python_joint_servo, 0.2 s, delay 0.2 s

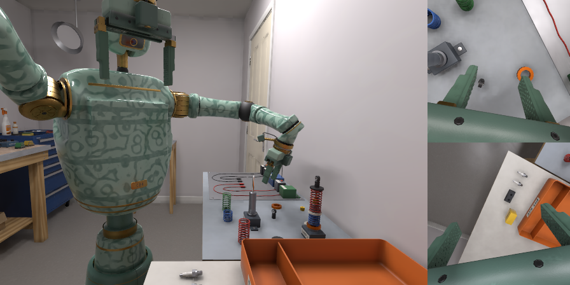R joints 134 32 -102 87 -102 126 -163, 451 -169 1304, 0 0 -100, 11 99 0, 110. L joints 90 59 -96 88 137 -118 70, 429 381 999, -32 -1 -95, -3 100 0, 57. Torso joints 388. Base. Camera 856 -404 1242, -67 73 -13, 73 68 3
right.servo_j([2.341, 0.563, -1.778, 1.526, -1.783, 2.207, -2.850])
right.gripper.move(0.110)
left.servo_j([1.563, 1.036, -1.669, 1.537, 2.389, -2.057, 1.228])
left.gripper.move(0.057)
torso.move(0.388)
base.move(0.000, 0.000, 0.000)

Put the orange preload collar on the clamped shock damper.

left.servo_j([1.407, 0.994, -1.668, 1.223, 2.358, -2.039, 0.977])
